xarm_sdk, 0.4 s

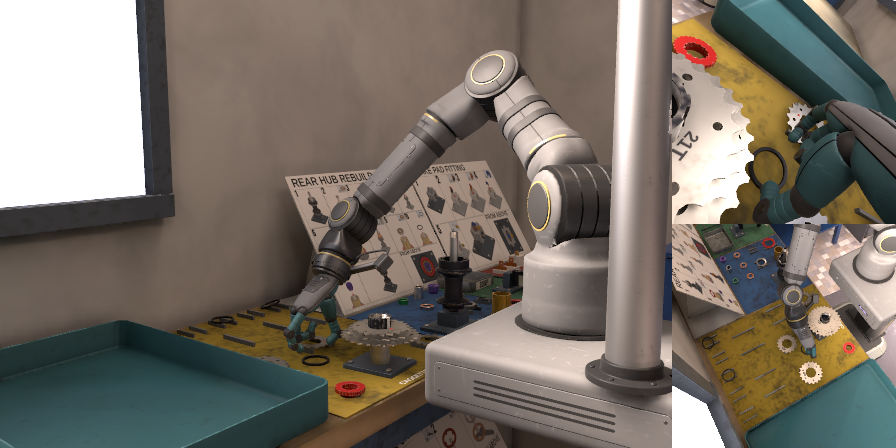R 408 125 821, -10 2 -99, 18 98 0, 30, tips 13 10 91, 13 69 92, 5 37 62. Camera -255 859 1147, 64 -76 -13, -77 -64 -1
arm.set_servo_cartesian([407.8, 124.8, 821.2, 179.9, -6.1, 169.9])
arm.set_gripper_position(318)
arm.move_thumb(12.6, 10.2, 91.2)
arm.move_index(12.7, 69.1, 91.5)
arm.move_middle(5.3, 36.8, 62.4)

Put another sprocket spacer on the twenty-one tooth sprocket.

arm.set_servo_cartesian([408.5, 124.3, 805.4, 179.9, -6.1, 169.9])
arm.set_gripper_position(321)
arm.move_thumb(11.9, 10.9, 91.1)
arm.move_index(12.2, 69.2, 91.5)
arm.move_middle(5.3, 36.1, 62.9)
